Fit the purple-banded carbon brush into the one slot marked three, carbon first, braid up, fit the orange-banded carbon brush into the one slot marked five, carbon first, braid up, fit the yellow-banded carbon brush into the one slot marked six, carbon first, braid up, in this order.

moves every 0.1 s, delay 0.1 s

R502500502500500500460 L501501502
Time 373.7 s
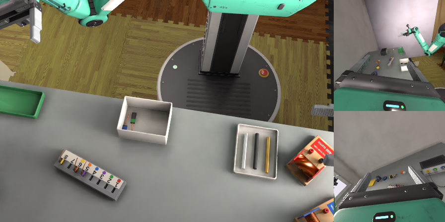C565 R420652358514507401408537490110e440728456 L568645308401507511512535593110e640715358

R504504497502501500460
R509510489506502501460
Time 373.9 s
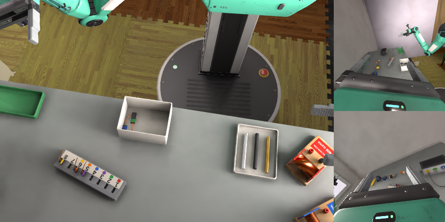C565 R420653358514508401408538490087e440728456 L568645308401507511513535593110e640715358

R515517481510504502460
R520522475514506503460
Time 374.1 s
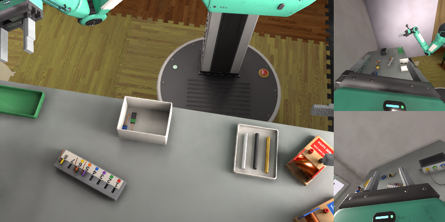C565 R422655355512513402407537494047e439727457 L568645308401507511513535593110e640715358

R522525472516507504474
R522525471516506504500
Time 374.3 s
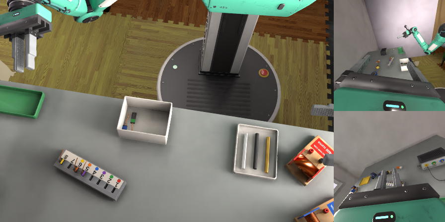C565 R428662347505527404406534505011e433722457 L568645308401507511513535593110e640715358

R522526471516506503500
R522526472516507503500
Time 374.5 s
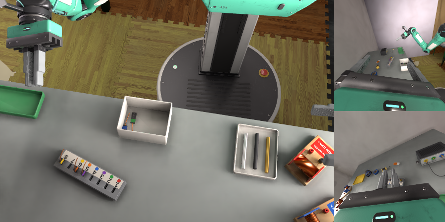C565 R432667340500538407406531512011e427717455 L568645308401507511513535593110e640715358

R523526472516507503500
R522526472516506503500
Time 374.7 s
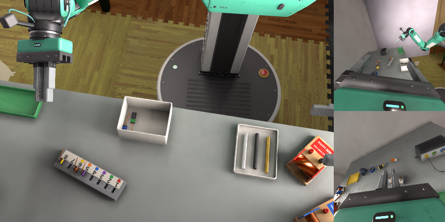C565 R435671335496546411406528519011e424714452 L568645308401507511513535593110e640715358

R521527473516506503500
R521527474516506504500e480465443
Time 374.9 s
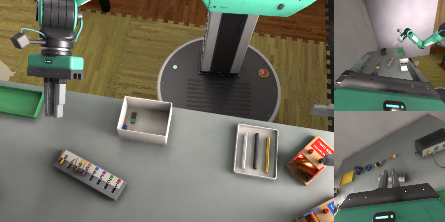C565 R440677329491556417406524526011e418707446 L568645308401507511513535593110e640715358

R520528475516507504500e494480436
R519530476517507503500e508496432
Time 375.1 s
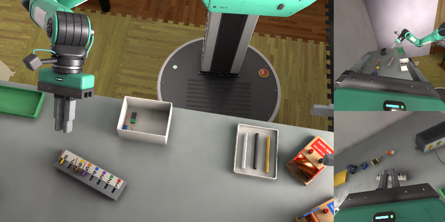C565 R444683323486564425407518533011e413699437 L568645308401507511513535593110e640715358

R518533479517506503500e519508436
R517537483516505503500e519506445
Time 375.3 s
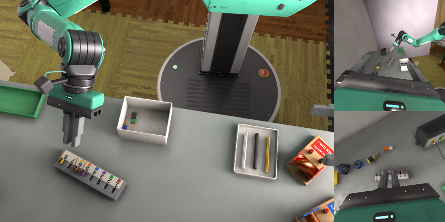C565 R447689318480573434409511540011e413697426 L568645308401507511513535593110e640715358

R513534488513505503500e512497459
R508527493510504502500e506492470
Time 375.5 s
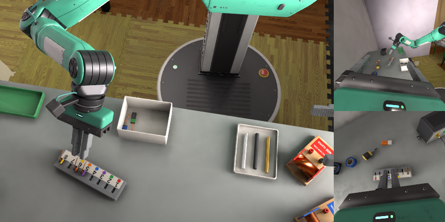C565 R451697314476579444411504544011e416698416 L568645308401507511513535593110e640715358

R504516498506502501500e505495479
R502507501
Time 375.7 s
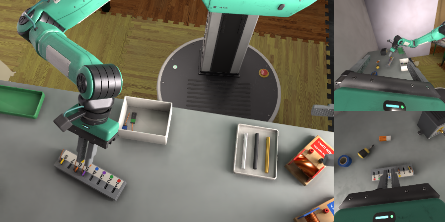C565 R452703312473583450412500547011e415694411 L568645308401507511513535593110e640715358

hold
hold
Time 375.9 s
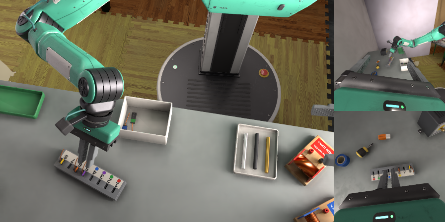C565 R452703312473583451412500547011e415694411 L568645308401507511513535593110e640715358

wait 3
R501501502
hold
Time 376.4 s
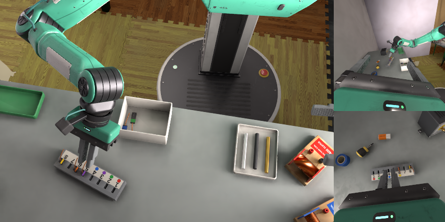C565 R452703312473583450412500547011e415694411 L568645308401507511513535593110e640715358

R500500502
hold
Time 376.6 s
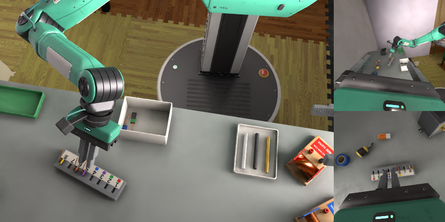C565 R452703313473583450412500547011e415694411 L568645308401507511513535593110e640715358

hold
R493509501500501500500
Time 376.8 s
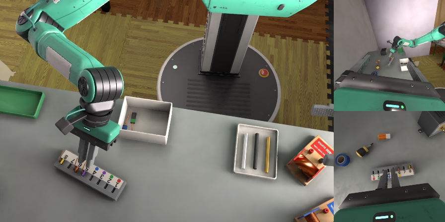C565 R452703313473583450412500547011e415694411 L568645308401507511513535593110e640715358

R487519500
R488527501
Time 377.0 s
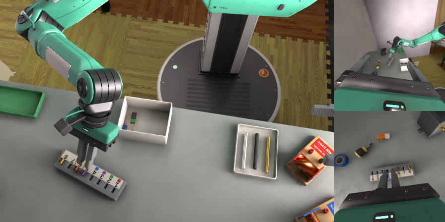C565 R450705312473583451412500548011e415694412 L568645308401507511513535593110e640715358

R495530501
R500526502
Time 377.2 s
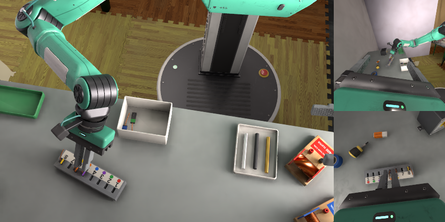C565 R448711312473583451412500548011e414695415 L568645308401507511513535593110e640715358

R501518502
R501511502
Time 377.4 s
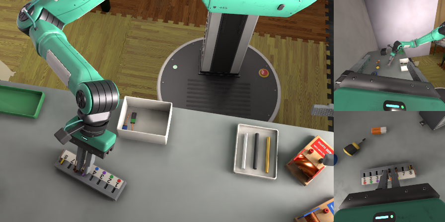C565 R448716312473583451412500548011e414696417 L568645308401507511513535593110e640715358

R500507501
R500503501
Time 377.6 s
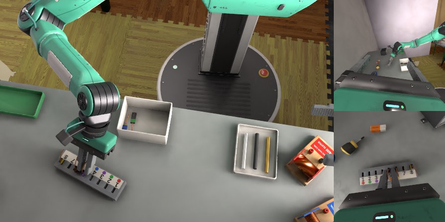C565 R448718312473583451412500548011e414697418 L568645308401507511513535593110e640715358

hold
R501500502
hold
R500500501500501500489
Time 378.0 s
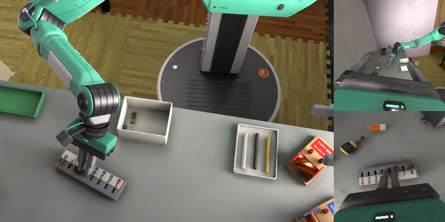C565 R448719312473583451412500548011e414697418 L568645308401507511513535593110e640715358

R500500501
hold
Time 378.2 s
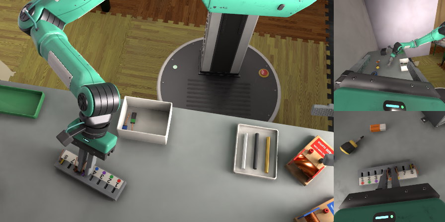C565 R448719312473583451412500548004e415697418 L568645308401507511513535593110e640715358

hold
R500499502
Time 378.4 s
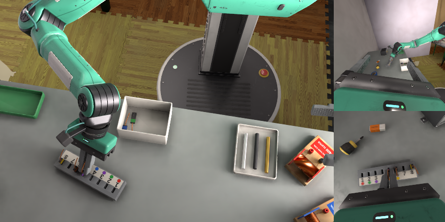C565 R448719312473583451413500548004e415697418 L568645308401507511513535593110e640715358

R500496502
R500491501
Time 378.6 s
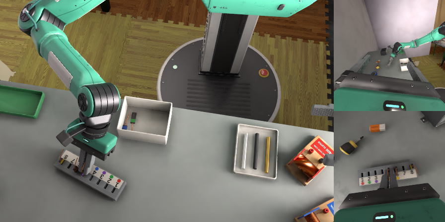C565 R448718312473583451412500548004e415697418 L568645308401507511513535593110e640715358

R501487501
R502485501
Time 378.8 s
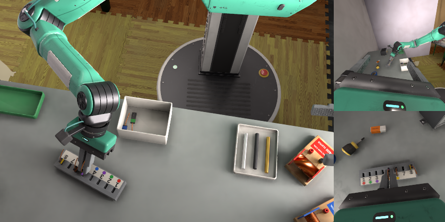C565 R448715312473583451412500548004e414696417 L568645308401507511513535593110e640715358

R508487497
R515492493
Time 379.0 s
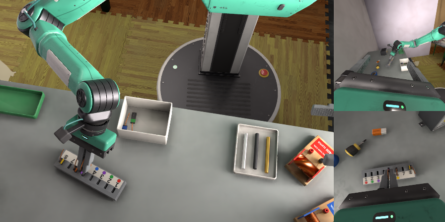C565 R449713312473583451413500548004e414696416 L568645308401507511513535593110e640715358

R521498490
R521501490
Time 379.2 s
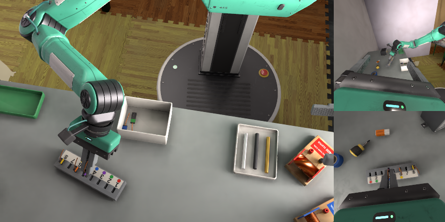C565 R453712309473583451413500548004e418698410 L568645308401507511513535593110e640715358

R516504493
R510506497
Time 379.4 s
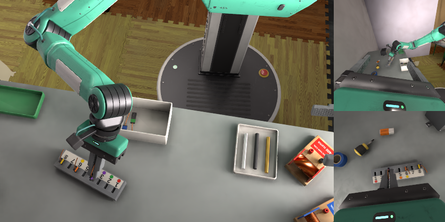C565 R456712308473583451413500549004e419699408 L568645308401507511513535593110e640715358

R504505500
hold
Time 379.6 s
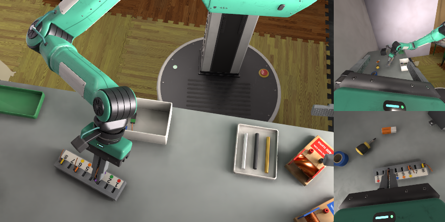C565 R458713307472583451413500549004e421700407 L568645308401507511513535593110e640715358

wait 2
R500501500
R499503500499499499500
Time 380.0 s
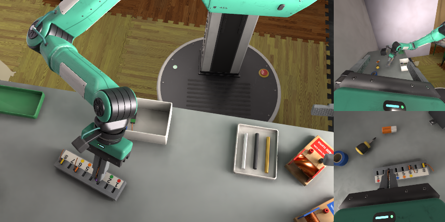C565 R458714307473583451413500548004e421700407 L568645308401507511513535593110e640715358

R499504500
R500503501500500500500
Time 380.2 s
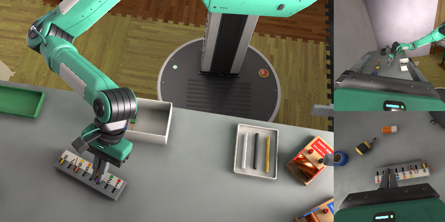C565 R458714307473583451412500548004e421701407 L568645308401507511513535593110e640715358

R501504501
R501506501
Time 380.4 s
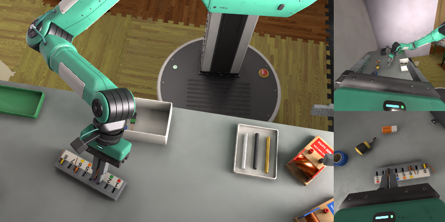C565 R458715307473583451412500548004e421701407 L568645308401507511513535593110e640715358

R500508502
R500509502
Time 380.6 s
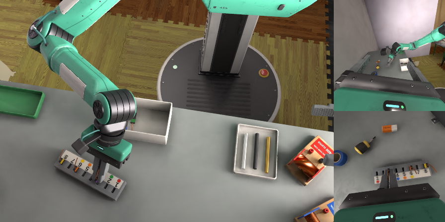C565 R458716306473583451412500548004e421701408 L568645308401507511513535593110e640715358

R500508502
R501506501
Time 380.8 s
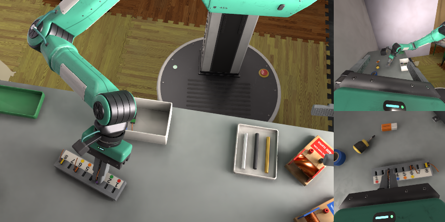C565 R457718307473583451412500548004e421701408 L568645308401507511513535593110e640715358

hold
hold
